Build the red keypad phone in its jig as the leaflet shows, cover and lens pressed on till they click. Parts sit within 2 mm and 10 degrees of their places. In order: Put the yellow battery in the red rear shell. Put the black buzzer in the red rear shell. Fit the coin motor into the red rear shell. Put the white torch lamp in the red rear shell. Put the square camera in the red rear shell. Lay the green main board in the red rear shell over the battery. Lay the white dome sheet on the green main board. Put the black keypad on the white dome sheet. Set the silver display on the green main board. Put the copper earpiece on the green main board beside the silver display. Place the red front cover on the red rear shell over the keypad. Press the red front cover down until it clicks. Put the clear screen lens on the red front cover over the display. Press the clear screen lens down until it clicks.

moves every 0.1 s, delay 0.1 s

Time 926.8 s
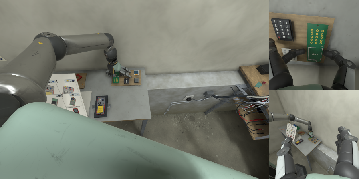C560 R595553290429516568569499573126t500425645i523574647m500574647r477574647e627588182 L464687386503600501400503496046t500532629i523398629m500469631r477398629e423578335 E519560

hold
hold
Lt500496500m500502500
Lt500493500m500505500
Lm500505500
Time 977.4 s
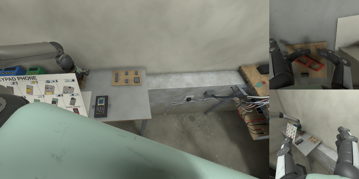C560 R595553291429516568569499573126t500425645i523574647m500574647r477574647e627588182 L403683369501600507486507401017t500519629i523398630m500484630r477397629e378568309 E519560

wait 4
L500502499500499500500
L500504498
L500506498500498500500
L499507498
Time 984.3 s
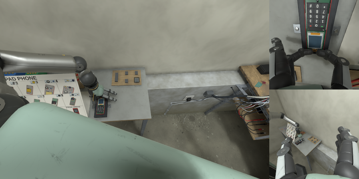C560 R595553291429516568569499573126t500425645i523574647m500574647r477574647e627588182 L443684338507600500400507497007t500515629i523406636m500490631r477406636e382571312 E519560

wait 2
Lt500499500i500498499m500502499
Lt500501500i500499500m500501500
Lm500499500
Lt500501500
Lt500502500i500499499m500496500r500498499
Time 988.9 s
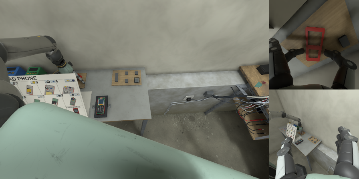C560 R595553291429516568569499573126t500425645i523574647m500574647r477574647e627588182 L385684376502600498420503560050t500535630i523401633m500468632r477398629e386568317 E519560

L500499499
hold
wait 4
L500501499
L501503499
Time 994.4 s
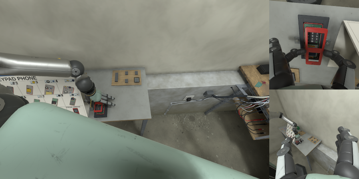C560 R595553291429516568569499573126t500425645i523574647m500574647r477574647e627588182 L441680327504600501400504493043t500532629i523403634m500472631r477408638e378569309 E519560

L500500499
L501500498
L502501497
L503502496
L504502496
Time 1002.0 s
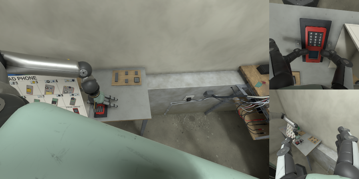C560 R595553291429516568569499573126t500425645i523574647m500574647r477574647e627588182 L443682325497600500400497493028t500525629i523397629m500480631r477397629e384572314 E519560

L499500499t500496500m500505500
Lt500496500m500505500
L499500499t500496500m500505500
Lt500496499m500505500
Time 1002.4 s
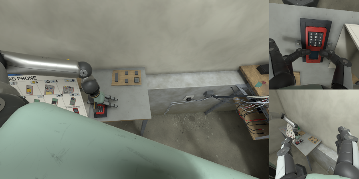C560 R595553291429516568569499573126t500425645i523574647m500574647r477574647e627588182 L443682325497600500400497493018t500521630i523397629m500485631r477397629e384572314 E519560

Lt500495499m500505500
L500501500m500505500
Lt500496500m500505500
L499500499t500496500m500505500
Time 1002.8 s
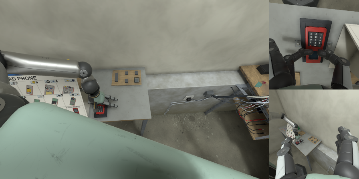C560 R595553291429516568569499573126t500425645i523574647m500574647r477574647e627588182 L443683325497600500400497493008t500517629i523397629m500491631r477397629e384572314 E519560

Lt500495500
Lt500495500
Lt500495500
L500502499t500495500e502498503
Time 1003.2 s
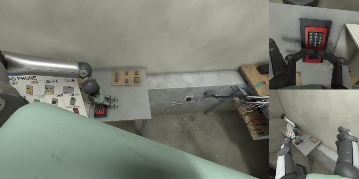C560 R595553291429516568569499573126t500425645i523574647m500574647r477574647e627588182 L443683325497600500400497493000t500512629i523397629m500496631r477397629e384572314 E519560

L499505499t500495499
L499507500t500498498i500501501m500504498r500501501
L498509499i500503503m500504498r500503503
L498512499i500504503r500504503
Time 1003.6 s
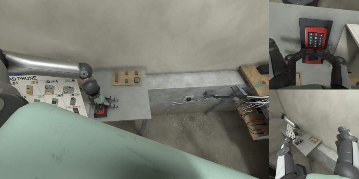C560 R595554291429516568569499573126t500425645i523574647m500574647r477574647e627588182 L443684326497600500400497493000t500509629i523397629m500495630r477397629e384572315 E519560

L497513499i500504503r500504503
L496514499i500503502r500503502
L496514499i500505504r500505504
L496514499
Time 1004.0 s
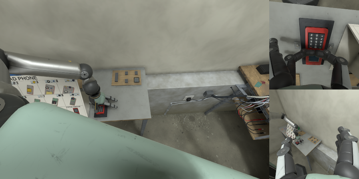C560 R595554291428515568569499573126t500425645i523574647m500574647r477574647e626588183 L443685326497600501400497493000t500510626i523402633m500496627r477402633e384573316 E519560

hold
L497510499t500499503i500501501m500501503r500501501
L497505499t500503503i500497497m500496504r500497497
L498500499t500506504i500493494m500490505r500493494
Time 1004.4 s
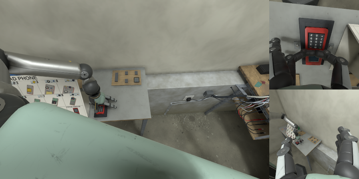C560 R595554291429515568569499573126t500425645i523574647m500574647r477574647e626588183 L443685326497600501400497493000t500510625i523406636m500496626r477406636e384573316 E519560

L499495499t500508503i500492493m500488504r500492493
L500492499t500508503m500488503
L500493499m500491502
L499495499t500502501m500497501
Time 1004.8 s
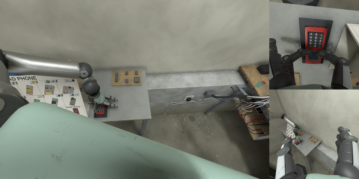C560 R596553291429516568569499573126t500425645i523574647m500574647r477574647e627588182 L444683325497600500400497493012t500516628i523399630m500486630r477399630e384572314 E519560

hold
Lm500501500
L500500499
hold
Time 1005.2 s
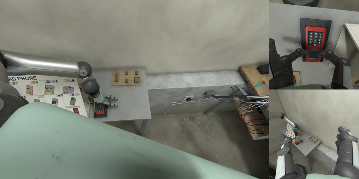C560 R595553291429516568569499573126t500425645i523574647m500574647r477574647e627588182 L443682325497600500400497493017t500518629i523398629m500483631r477398629e384572314 E519560

hold
L499498499
L500496500t500503500m500497500
L501495501t500507500m500493500
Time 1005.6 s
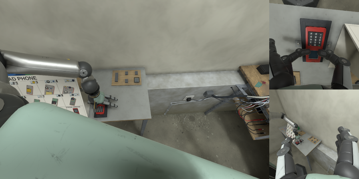C560 R595553291429516568569499573126t500425645i523574647m500574647r477574647e627588182 L443682325496600500400496493017t500518629i523398629m500484631r477398629e384572314 E519560

L507494506t500510500m500490500
L516494513t500511501m500490500
L525495522500500499500
L534497530
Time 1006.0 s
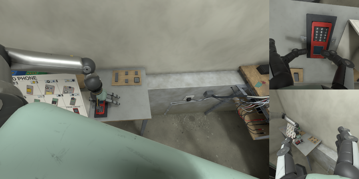C560 R595553291429516568569499572126t500425645i523574647m500574647r477574647e627588182 L449679330497600500400497493036t500527630i523398629m500474631r477398629e387572317 E519560

L539499534500501499500t500502500e538505527
L541499535t500501499
L540499535500501499500
L540499534
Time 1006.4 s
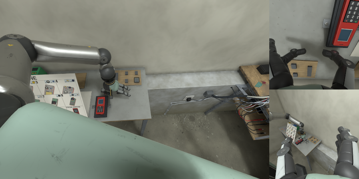C560 R595553291429516568569499572126t500425645i523574647m500574647r477574647e627588182 L466679345498600500400498494042t500531629i523398629m500471631r477398629e401574327 E519560

L540500535501501498500
L540500535
L541501535
L541504535500501499500e552501511
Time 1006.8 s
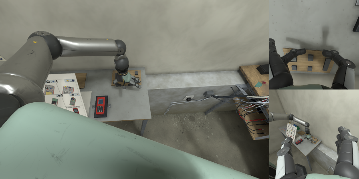C560 R595553290429516568569499572126t500425645i523574647m500574647r477574647e627588182 L483679360500600500400500495042t500530629i523398629m500471631r477398629e419577335 E519560

L538506533
L532506529501500499500
L523506521
L512504512501500499500
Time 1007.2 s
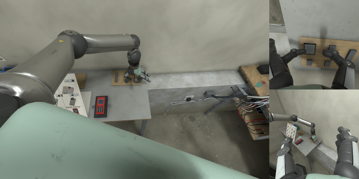C560 R595554290429516568569499572126t500425645i523574647m500574647r477574647e626588181 L499682374501600500400501496042t500530629i523398629m500471631r477398629e441578338 E519560

L505503505
hold
hold
L498499500
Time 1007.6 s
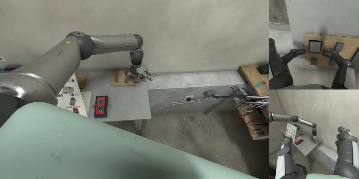C560 R595554290429516568569499572126t500425645i523574647m500574647r477574647e626589182 L502683377502600500400502496042t500530629i523398629m500471631r477398629e448579338 E519560

hold
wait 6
L498499499
hold
hold
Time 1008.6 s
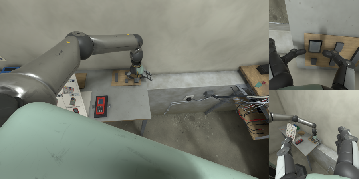C560 R595554290429516568569499573126t500425645i523574647m500574647r477574647e626588182 L502683377502600500400502496042t500530629i523398629m500471631r477398629e447579338 E519560

hold
L499501499
L499503499
L499505498500501499500
L499506498
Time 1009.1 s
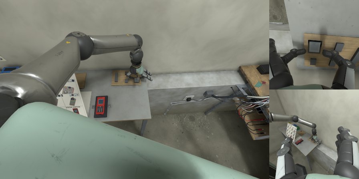C560 R595554290429516568569499573126t500425645i523574647m500574647r477574647e626588182 L502684377502600500400502496042t500530629i523398629m500471631r477398629e447579337 E519560

L498506498
L499505499
L499504499
L499503499
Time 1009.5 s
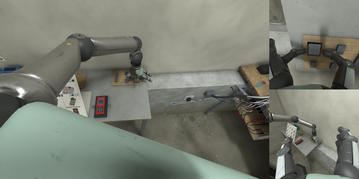C560 R595554290429516568569499573126t500425645i523574647m500574647r477574647e626588182 L502687376503600500400503497042t500530629i523398629m500471631r477398629e448581337 E519560

hold
hold
Lt500497500m500502499
Lt500494500m500505499
Lm500505500
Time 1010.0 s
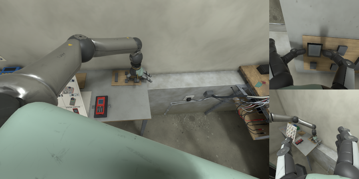C560 R595554290429516568569499573126t500425645i523574647m500574647r477574647e626588182 L502688376503600500400503497041t500530629i523398629m500472631r477398629e448581337 E519560

Lm500505500
Lt500497500m500505500
Lt500501500i500501501m500502499r500501501
Li500503503r500503503
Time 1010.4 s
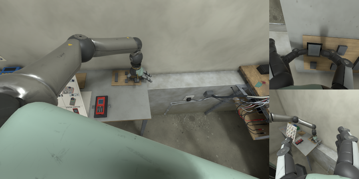C560 R595554290429516568569499573126t500425645i523574647m500574647r477574647e626589182 L502687376503600500400503497032t500525629i523398629m500476631r477398629e448581337 E519560

Li500504503r500504503
Lt500499499i500505504m500503499r500505504
Li500505504r500505504
hold
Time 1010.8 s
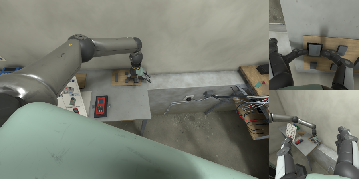C560 R595554290429516568569499573126t500425645i523574647m500574647r477574647e626588182 L502687376503600500400503497032t500526628i523402633m500477630r477402633e448581337 E519560

Lt500499500i500503503r500503503
L498497499
L498494499
L499490499
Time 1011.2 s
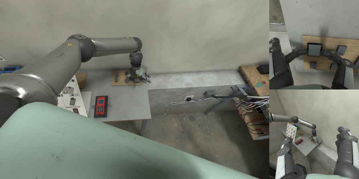C560 R595554290429516568569499573126t500425645i523574647m500574647r477574647e626588182 L501687376503600500400503497032t500526629i523405636m500477630r477405636e448581337 E519560

L498487498i500499499r500499499
L493485495
L486485490
L474489481i500501500r500501500
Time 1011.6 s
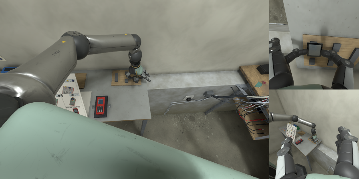C560 R595554290428516568569499573126t500425645i523574647m500574647r477574647e626588182 L499681375503600500400503497032t500526629i523405635m500477630r477405635e444579338 E519560

L463493473500499500500e455494497
L457496468i500502501r500502501
L455498466
L456500466
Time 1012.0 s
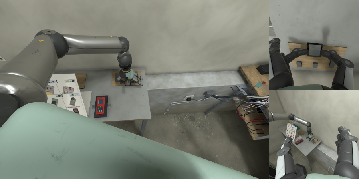C560 R595554290428516568569499573126t500425645i523574647m500574647r477574647e626589182 L484679363502600501400502496032t500526629i523407636m500477630r477407636e425576336 E519560

L455500466500499500500
L456500466
L455500466499499500500
L455501466
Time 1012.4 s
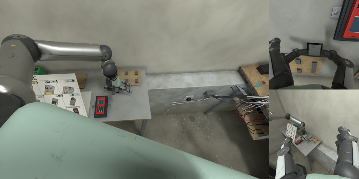C560 R595554290428516568569499573126t500425645i523574647m500574647r477574647e627588182 L465679348503600501400503495032t500526629i523407636m500477630r477407636e403575328 E519560

L456502467e462490475
L462502470500499500500e468488477
L468502475e474492478
L478502484
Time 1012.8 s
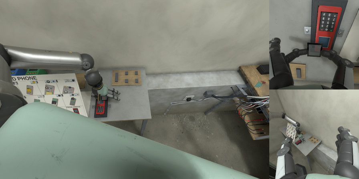C560 R595553291428516568569499573126t500425645i523574647m500574647r477574647e627588182 L448680335502600501400503493032t500526629i523407636m500477630r477407636e387571317 E519560

L488501492
L496500497
hold
hold
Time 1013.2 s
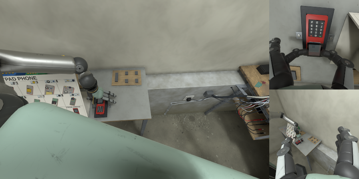C560 R595554291429516568569499573126t500425645i523574647m500574647r477574647e627588182 L443681332502600501400503493032t500526629i523407636m500477630r477407636e381570312 E519560

hold
L500501499
L500502499500500501500
L500504499
L500505500501500501500
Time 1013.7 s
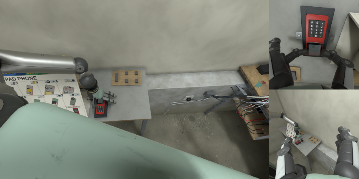C560 R595553291429516568569499573126t500425645i523574647m500574647r477574647e627588182 L443681332502600501400502493032t500526629i523407636m500477630r477407636e382570313 E519560

L500505500
L500504499
L499503499
L499502499
